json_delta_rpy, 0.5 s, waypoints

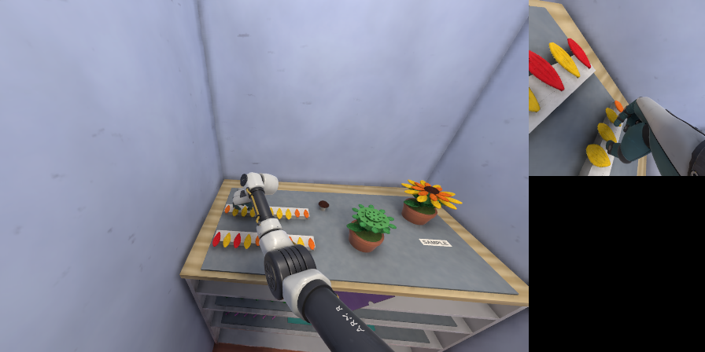R 700 -30 61, 36 -9 -93, 25 97 0, 16, tips 15 25 124, 15 69 125, 6 43 75, -10 40 66, -22 39 59. Base. Head -10 31. Camera 101 -17 626, 82 -15 -55, -17 -99 1

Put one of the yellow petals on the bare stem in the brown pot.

{"arm": {"position": {"x": -0.2, "y": 0.5, "z": -17.7}, "thumb": {"thumb_x": 0.1, "thumb_y": -0.1, "thumb_z": 0.0}, "index": {"index_x": -0.1, "index_y": 0.0, "index_z": 0.0}, "middle": {"middle_x": -0.1, "middle_y": 0.5, "middle_z": -0.1}, "ring": {"ring_x": 0.0, "ring_y": 0.1, "ring_z": -0.2}, "little": {"little_x": 0.3, "little_y": 0.0, "little_z": -0.1}}, "head": {"pan": 0.1, "tilt": 0.0}}
